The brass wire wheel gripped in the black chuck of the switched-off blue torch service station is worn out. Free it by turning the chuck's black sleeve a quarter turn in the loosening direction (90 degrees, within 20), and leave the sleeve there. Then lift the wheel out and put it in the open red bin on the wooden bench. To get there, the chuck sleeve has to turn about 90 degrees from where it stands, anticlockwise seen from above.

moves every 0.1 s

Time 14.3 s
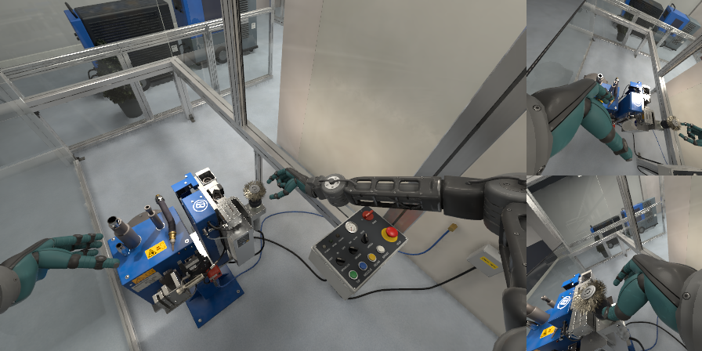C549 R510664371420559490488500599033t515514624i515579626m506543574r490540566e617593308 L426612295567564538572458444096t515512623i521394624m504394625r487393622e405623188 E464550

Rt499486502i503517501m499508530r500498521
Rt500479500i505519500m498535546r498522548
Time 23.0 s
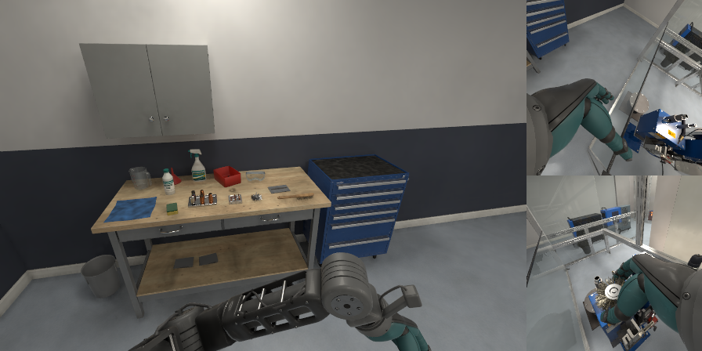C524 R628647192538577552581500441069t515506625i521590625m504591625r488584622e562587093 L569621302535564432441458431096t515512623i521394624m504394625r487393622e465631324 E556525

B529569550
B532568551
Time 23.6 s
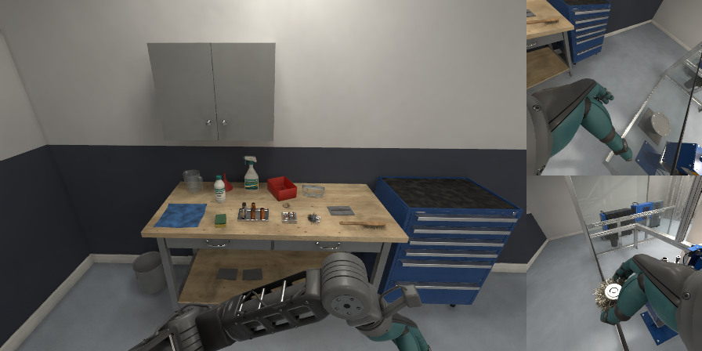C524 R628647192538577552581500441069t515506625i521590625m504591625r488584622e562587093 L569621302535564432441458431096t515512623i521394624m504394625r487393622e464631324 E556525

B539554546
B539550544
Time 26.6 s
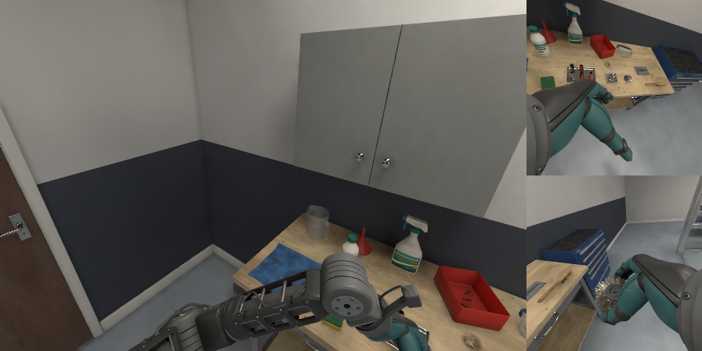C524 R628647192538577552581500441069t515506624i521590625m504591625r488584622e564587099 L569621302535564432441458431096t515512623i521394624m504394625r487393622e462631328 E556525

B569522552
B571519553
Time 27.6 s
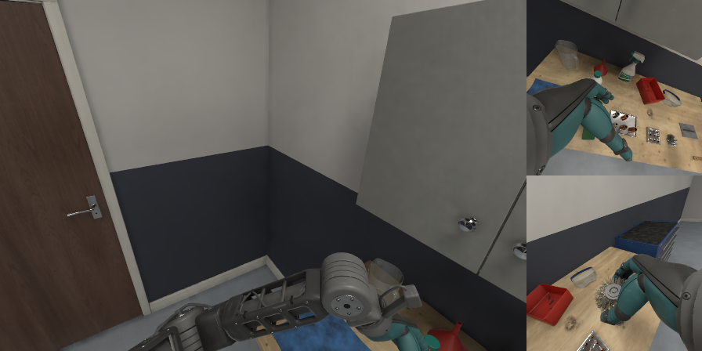C524 R628647192538577552581500441069t515506624i521590625m504591625r488584622e559587095 L569621302535564432441458431096t515512623i521394624m504394625r487393622e461631326 E556525

B559495544
B554494541
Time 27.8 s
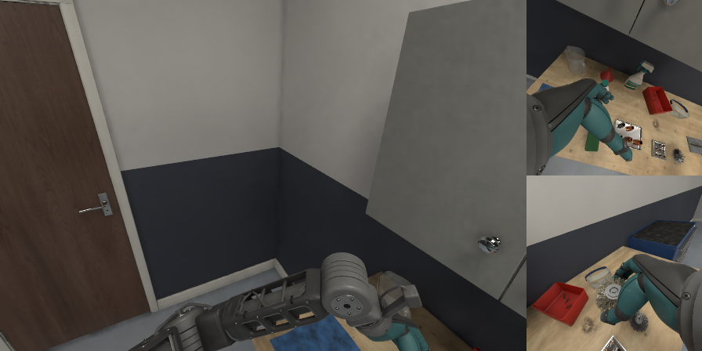C524 R628647192538577552581500441069t515506625i521590625m504591625r488584622e559587096 L569621302535564432441458431096t515512623i521394624m504394625r487393622e461631326 E556525

B549493538
B544492535
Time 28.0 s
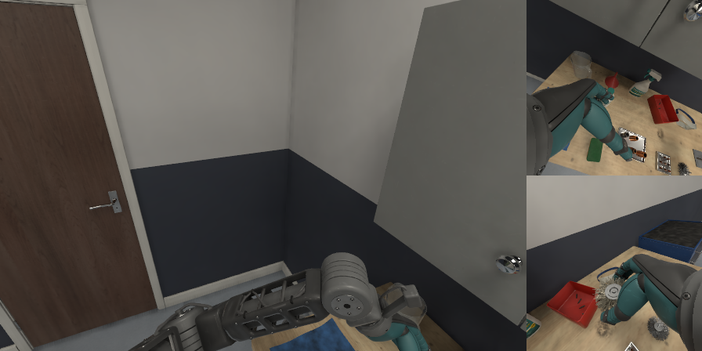C524 R628647192538577552581500441069t515506624i521590625m504591625r488584622e560587097 L569621302535564432441458431096t515512623i521394624m504394625r487393622e461631327 E556525

B540491532
B535491528
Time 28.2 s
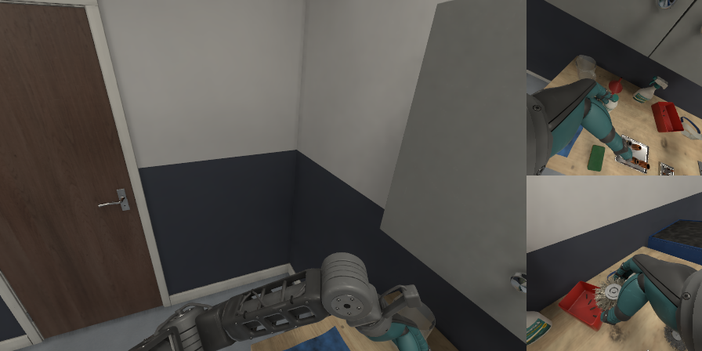C524 R628647192538577552581500441069t515506624i521590625m504591625r488584622e561587097 L569621302535564432441458431096t515512623i521394624m504394625r487393622e461631327 E556525

B529492524
B524494520
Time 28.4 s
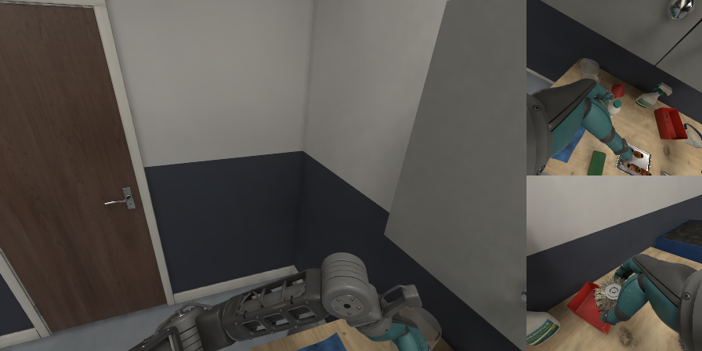C524 R629647192538577552581500441069t515506624i521590625m504591625r488584622e562587098 L569621302535564432441458431096t515512623i521394624m504394625r487393622e462631327 E556525

B518495516
B513496511
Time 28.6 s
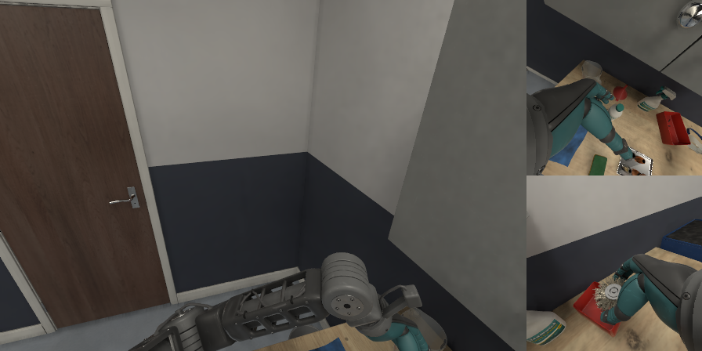C524 R628647192538577552581500441069t515506624i521590625m504591625r488584622e564587099 L569621302535564432441458431096t515512623i521394624m504394625r487393622e462631327 E556525

B508497507
hold
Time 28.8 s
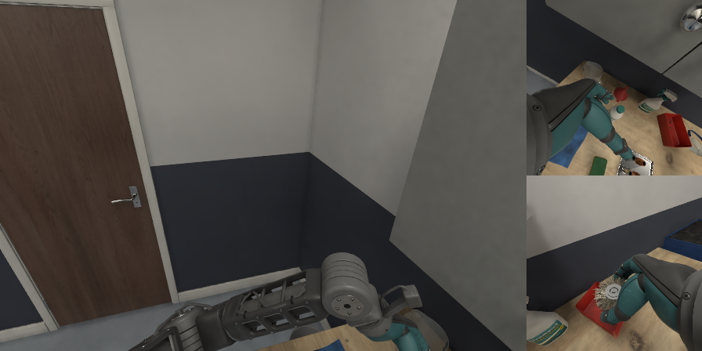C524 R628647192538577552581500441069t515506624i521590625m504591625r488584622e563587099 L569621302535564432441458431096t515512623i521394624m504394625r487393622e462631328 E556525

hold
hold
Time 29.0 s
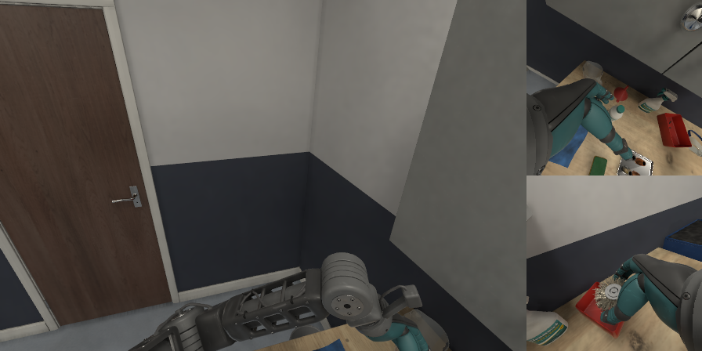C525 R628647192538577552581500441069t515506624i521590625m504591625r488584622e564587099 L569621302535564432441458431096t515512623i521394624m504394625r487393622e462631328 E556525

hold
hold
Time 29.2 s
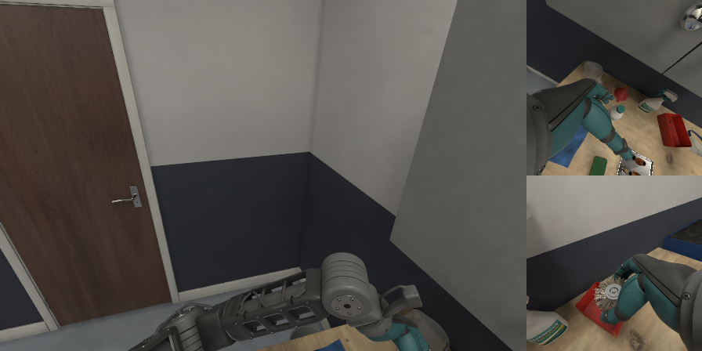C524 R628647192538577552581500441069t515506624i521590625m504591625r488584622e564587099 L569621302535564432441458431096t515512623i521394624m504394625r487393622e462631328 E556525

E498501
E485504
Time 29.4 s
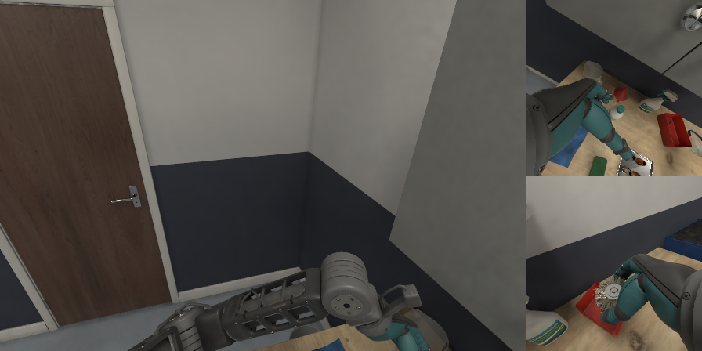C525 R629647193538577552581500441069t515506624i521590625m504591625r488584622e564587099 L568621302535564432442458430096t515512623i521394624m504394625r487393622e462631327 E556525

E460510
E429517
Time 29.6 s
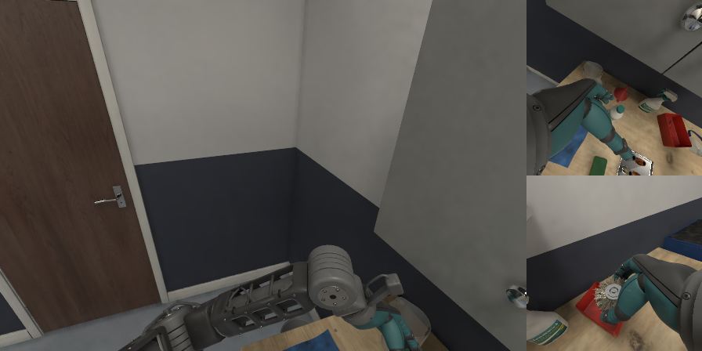C526 R631647204533577555586500448069t515506624i521590625m504591625r488584622e575587105 L562620307541564435448458426096t515512623i521394624m504394625r487393622e453631324 E551526

E398524
E372530
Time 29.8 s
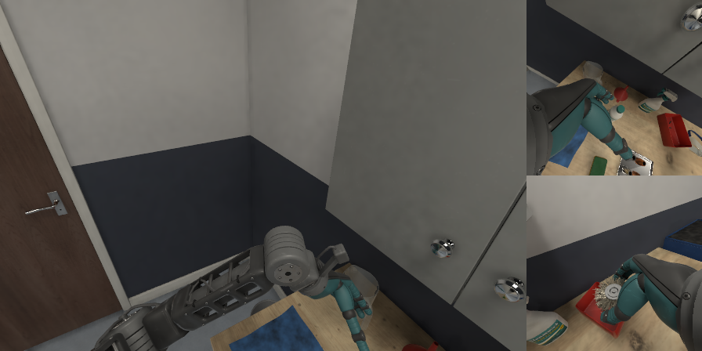C529 R634646233520577561595500468069t515506624i521590625m504591625r488584622e601586124 L543619319554564446465458416096t515512623i521394624m504394625r487393622e434630311 E538529

E353535
E342538
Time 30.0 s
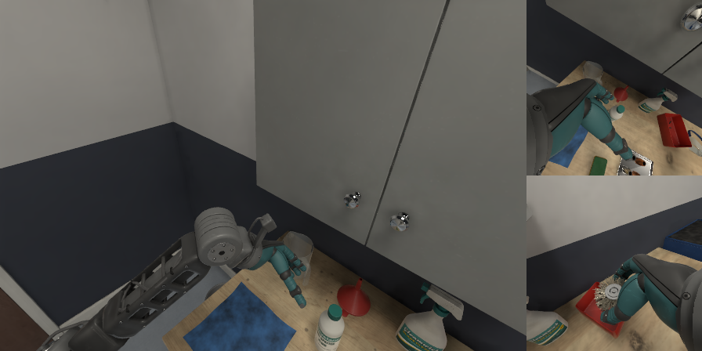C533 R626644275500577564600500500069t515506624i521590625m504591625r488584622e629584161 L513618328568564466494458409096t515512623i521394624m504394625r487393622e411628285 E520534

E339539
E346537
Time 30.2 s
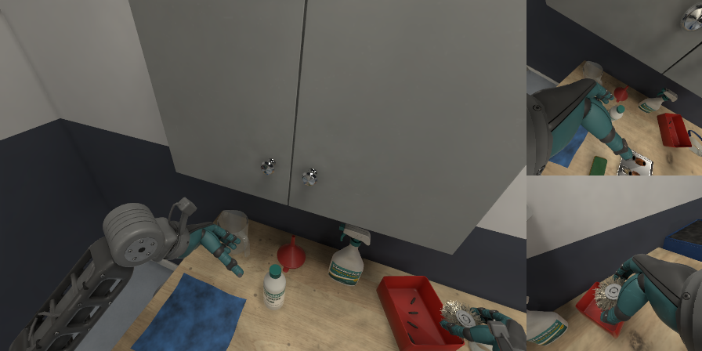C537 R610643306483577562597500526069t515506624i521590625m504591625r488584622e642583197 L487616327575564484517458411096t515512623i521394624m504394625r487393622e400627260 E505537

E361534
E385528
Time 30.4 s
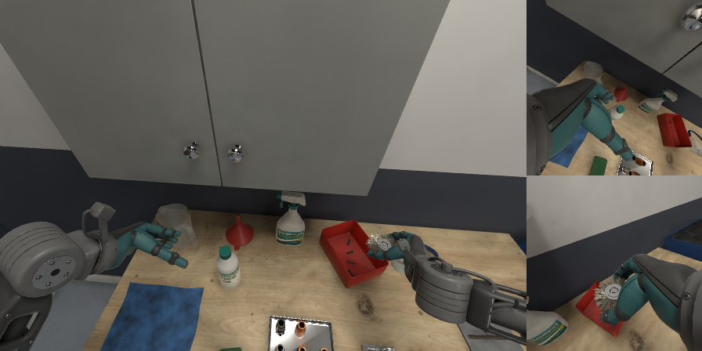C542 R573641341461577551580500560069t515506624i521590625m504591625r488584622e644581253 L451614315575564514550458424096t515512623i521394624m504394625r487393622e396625220 E483543

E415521
E448512
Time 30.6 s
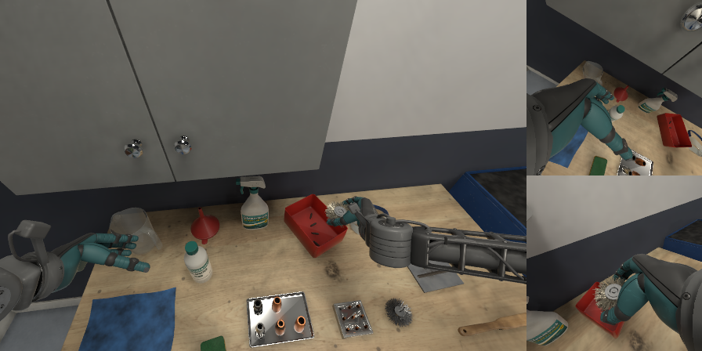C545 R552640353453577543567500574069t515506624i521590625m504591625r488584622e638580279 L437614305572564527563458434096t515512623i521394624m504394625r487393622e400624202 E472545

hold
hold
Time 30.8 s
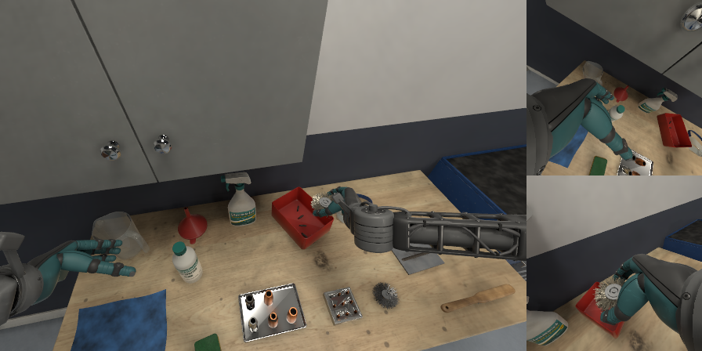C545 R545640355450577541564500577069t515506624i521590625m504591625r488584622e635580286 L433613302570564531566458438096t515512623i521394624m504394625r487393622e401624197 E469546

hold
hold
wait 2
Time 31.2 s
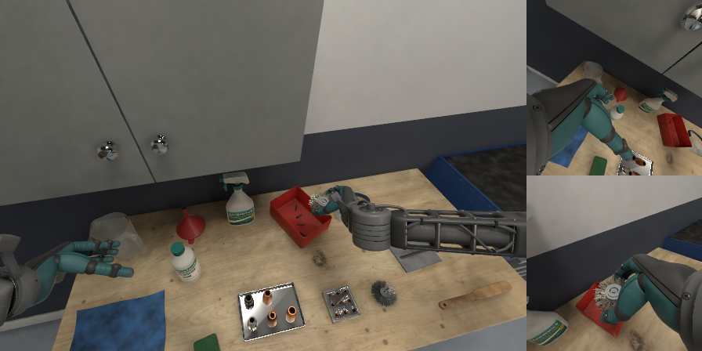C545 R545640356450577540563500578069t515506624i521590625m504591625r488584622e635580287 L432613301570564531566458438096t515512623i521394624m504394625r487393622e401624196 E469546

R497507507500494498500
R494515514499488496500
